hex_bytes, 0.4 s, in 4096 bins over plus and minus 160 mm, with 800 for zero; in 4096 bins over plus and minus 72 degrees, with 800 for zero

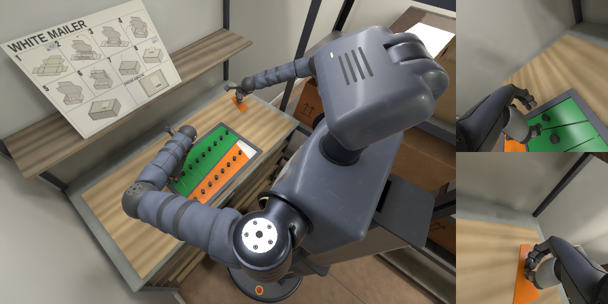R 76 801 899, 0 100 1, -14 -1 99, 7, tips 16 35 124, 24 58 125, 6 55 125, -10 43 56, -22 42 51. L -225 794 415, -1 100 1, 63 0 78, 36, tips 15 -21 124, 24 -72 125, 6 -72 125, -10 -41 63, -22 -39 57. Base. Camera 889, 1 83 56, 100 -1 0

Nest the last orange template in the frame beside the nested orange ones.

83E1D17F68047FB7DDFFF8008008007F67F28008008008008008008008008008006E68737DD7F77F8B099FA8008008008008008008008008008008078147FB7FE80C800800800
